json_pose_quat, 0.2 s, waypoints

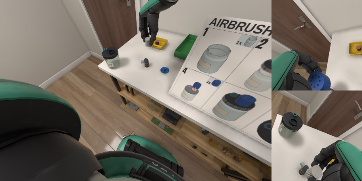R 496 156 201, 0 0 -100, 58 82 0, 19, tips 15 29 124, 21 64 126, 4 63 125, -13 58 121, -27 60 109. L 518 261 387, 0 1 -100, -90 -43 0, 34, tips 15 -22 124, 24 -70 125, 6 -71 125, -11 -44 56, -22 -42 51. Base. Head 26 46. Camera 166 35 394, 45 30 -84, 42 -90 -10
{"right": {"position": [0.496, 0.156, 0.201], "rotation": [0.000, -0.302, -0.953, 0.002], "gripper": 0.019, "thumb": [0.015, 0.029, 0.124], "index": [0.021, 0.064, 0.126], "middle": [0.004, 0.063, 0.125], "ring": [-0.013, 0.058, 0.121], "little": [-0.027, 0.060, 0.109]}, "left": {"position": [0.518, 0.261, 0.387], "rotation": [0.001, -0.845, 0.535, 0.003], "gripper": 0.034, "thumb": [0.015, -0.022, 0.124], "index": [0.024, -0.070, 0.125], "middle": [0.006, -0.071, 0.125], "ring": [-0.011, -0.044, 0.056], "little": [-0.022, -0.042, 0.051]}, "base": [0.000, 0.000, 0.000], "head": [0.450, 0.801]}

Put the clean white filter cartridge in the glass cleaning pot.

{"right": {"position": [0.472, 0.190, 0.170], "rotation": [-0.001, -0.283, -0.959, -0.001], "gripper": 0.006, "thumb": [0.017, 0.045, 0.119], "index": [0.021, 0.054, 0.122], "middle": [0.005, 0.059, 0.124], "ring": [-0.013, 0.059, 0.121], "little": [-0.027, 0.061, 0.109]}, "left": {"position": [0.518, 0.261, 0.386], "rotation": [0.001, -0.845, 0.534, 0.008], "gripper": 0.018, "thumb": [0.018, -0.056, 0.114], "index": [0.021, -0.053, 0.120], "middle": [0.006, -0.055, 0.119], "ring": [-0.011, -0.044, 0.055], "little": [-0.021, -0.042, 0.051]}, "head": [0.448, 0.799]}
